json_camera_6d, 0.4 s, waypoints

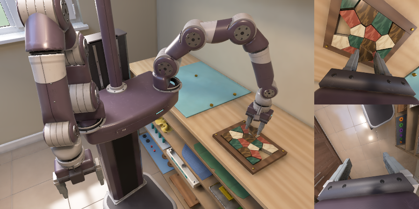R -220 243 644, 3 80 61, 92 -26 30, 94. L 447 112 998, 2 79 62, -73 -41 55, 44. Base. Camera 1645, -2 -80 -60
{"right": {"position": [-0.220, 0.243, 0.644], "rotation": [-0.393, -0.549, 0.738, 0.919, -0.257, 0.298], "gripper": 0.094}, "left": {"position": [0.447, 0.112, 0.998], "rotation": [-0.685, 0.460, -0.565, -0.728, -0.412, 0.548], "gripper": 0.044}, "base": [0.000, 0.000, 0.000]}

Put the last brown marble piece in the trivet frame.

{"right": {"position": [-0.220, 0.244, 0.644], "rotation": [-0.393, -0.550, 0.737, 0.919, -0.258, 0.298], "gripper": 0.094}, "left": {"position": [0.469, 0.183, 0.936], "rotation": [-0.869, 0.320, -0.378, -0.494, -0.520, 0.697], "gripper": 0.038}, "base": [0.000, 0.000, 0.000]}
